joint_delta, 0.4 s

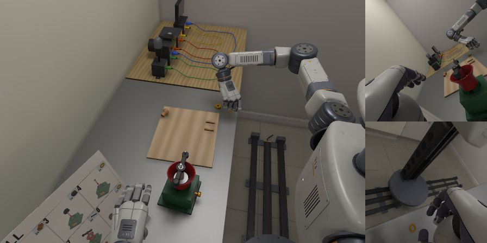R joints 99 83 -107 90 122 -102 -122, 368 -474 33, 0 0 -100, -64 77 0, 14, tips 17 26 107, 17 67 107, 6 43 75, -10 40 66, -22 39 59. L joints 57 52 -38 98 123 -64 -47, 539 150 203, 10 -57 -82, -15 81 -57, 96, tips 15 12 123, 21 -106 124, 4 -106 125, -13 -107 122, -28 -104 102. Torso joints 629. Base. Camera 375 408 835, 17 -67 -72, -97 -24 0

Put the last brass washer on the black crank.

R469494490488493532473499t500500499i500500500m500500500r500500500l500500500
